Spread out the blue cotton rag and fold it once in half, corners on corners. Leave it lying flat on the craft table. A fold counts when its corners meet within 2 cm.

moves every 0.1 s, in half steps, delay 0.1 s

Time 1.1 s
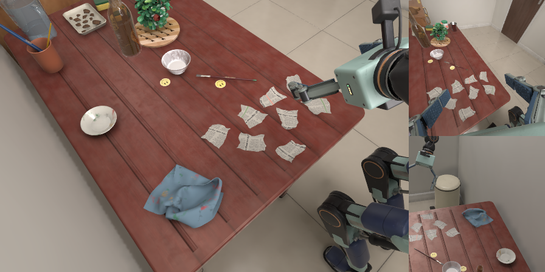C558 R556598345491567573589472536138e632499312

hold
R498502500
R492504501502494498500
R480510505505488493500
R466520505509480491500e468510505
R452530505510472486500e457514512
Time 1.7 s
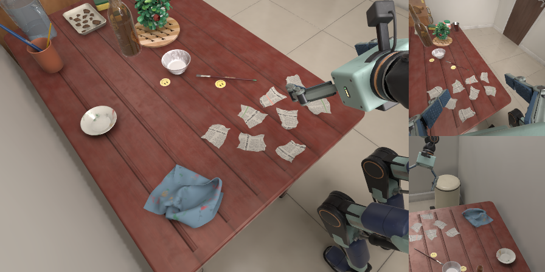C558 R554599345490566574587469539138e630500312

R442542502510464484500e448518518
R431556496509456480500e441522525
R423568487507448479500e436530533
R417580474503442479500e434536546
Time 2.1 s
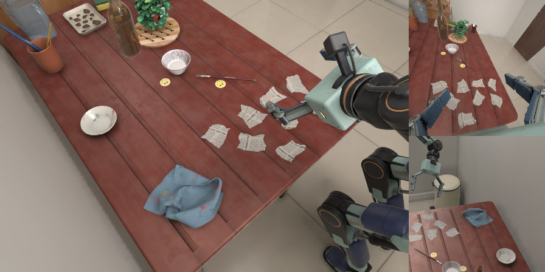C558 R541608346478563575569456557138e618504315

R419586457499438480500e436542558
R419590441493434483500e440548571
R421584429488434488500e449552584
R425572416483434494500e459558595
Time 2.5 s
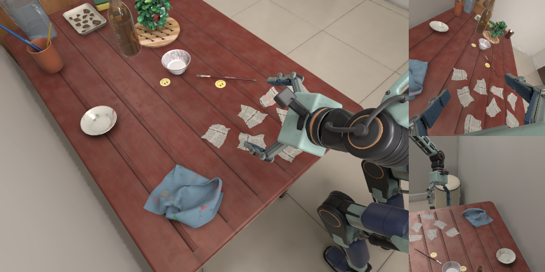C558 R524626337458567561530447580138e603514327

R428554407478438503500e470562603
R435532410473448510500e483566607
R440512418466458517500e496568610
R446492433462468520500e507568608
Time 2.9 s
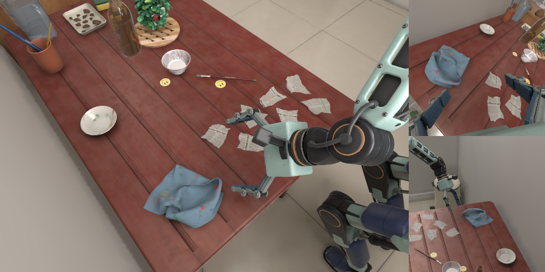C558 R509638318438574528493459591138e595527348

R454474450463478522500e517568601
R459464468463486522500e523566592
R465460483466490519500e527560577
R473462494470494516500e528552565
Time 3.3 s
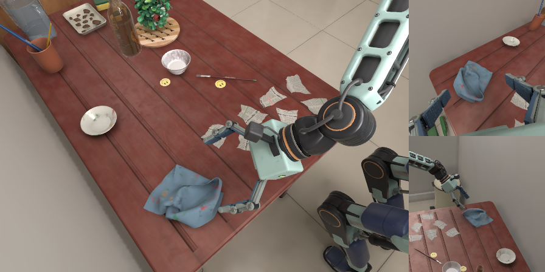C558 R498634307426567497481483597138e597541368

R480468501476498514500e523544549
R484476502483500510500e515534534
R490486501491500507500
R496494501
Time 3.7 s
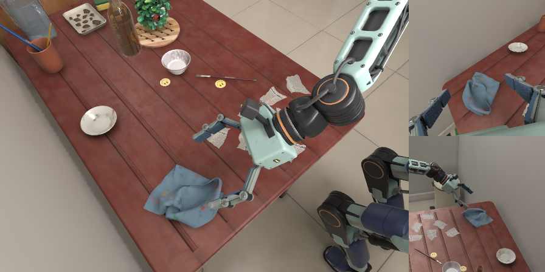C558 R493627307420558485480499598138e602550379

hold
hold
R481512497500500498482
R458526492499498496460
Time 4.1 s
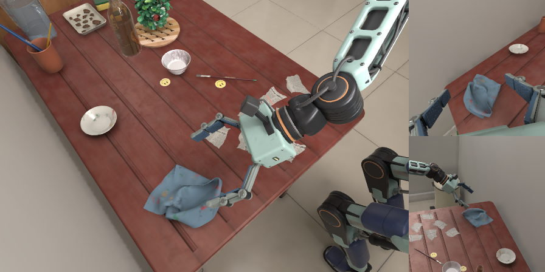C558 R493626307419557484480500598138e602551380

R435540485501498494460
R425544483501498492460e441524454
R419548481501498492460e438528446
R419550483501498492460e439528440
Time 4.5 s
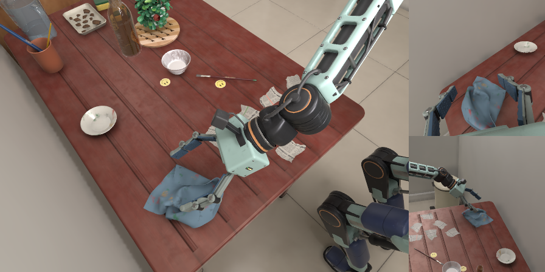C558 R480633304422560483478500598104e592555372

R423548483503498493460e445528439
R431548484503498493460e451532442
R456552490501498496470
R483552496
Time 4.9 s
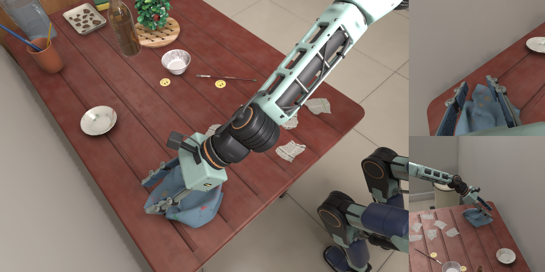C558 R464645300426565482477500597046e580561359

R496542501
R498528498
hold
R500504500
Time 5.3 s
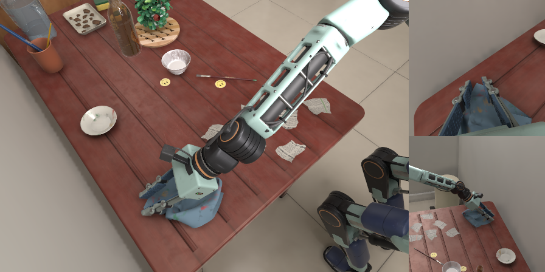C558 R461654300427566482476500597030e577568357

hold
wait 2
R500504500
R500510500
R500512500
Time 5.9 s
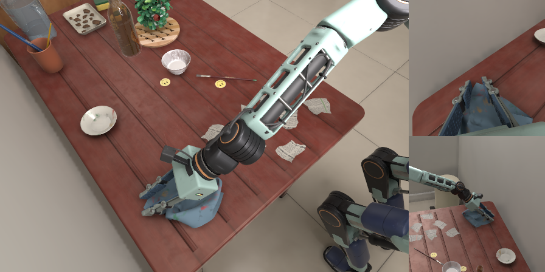C558 R461654300427566482476500597030e577569357

R500500500
hold
hold
hold
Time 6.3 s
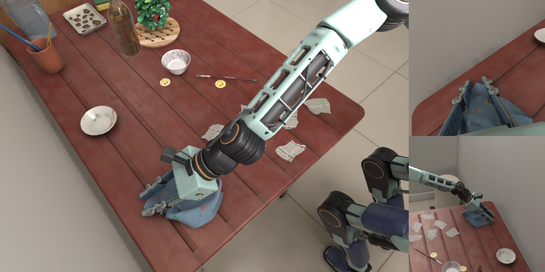C558 R461655300427565482476500597030e577569357

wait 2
R502504500
R502508500500500500490
R500508500500500500490
R500506500500500498490
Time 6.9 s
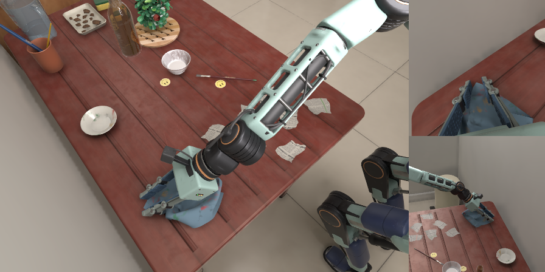C558 R461655300426565482476500597029e577569357

R502506498500500498490
R502506498500500498490
R502506498498500500494
R500506500498500500495
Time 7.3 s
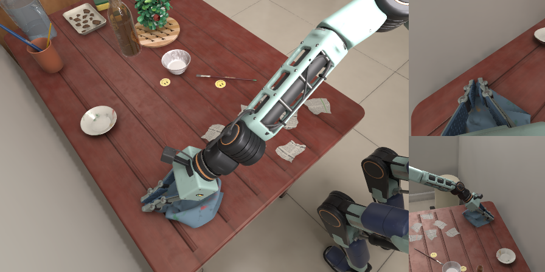C558 R461655300427565482477500597009e577569357

R500504500
hold
hold
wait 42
R512480500
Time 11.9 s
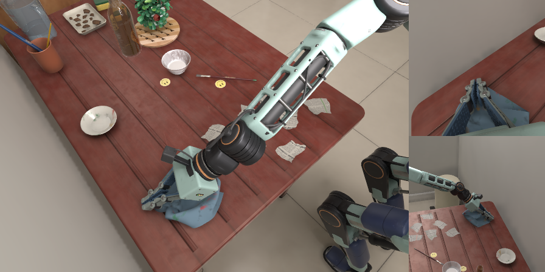C558 R461655300426565482477501597002e577569358

R523454503
R529432504e527444516
R535428503502502500500e531440516
R541426504502518502500
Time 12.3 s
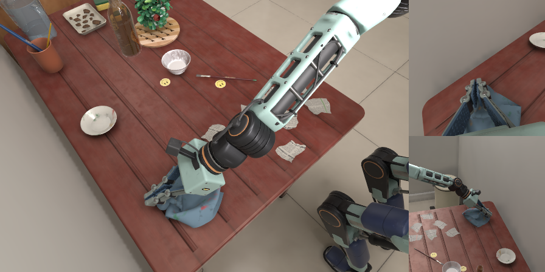C558 R465646300426565482477501597002e580562360

R547418505501534504500
R551414507501542506500
R554414508501544508500e517440475
R551418507503544508500e513444466
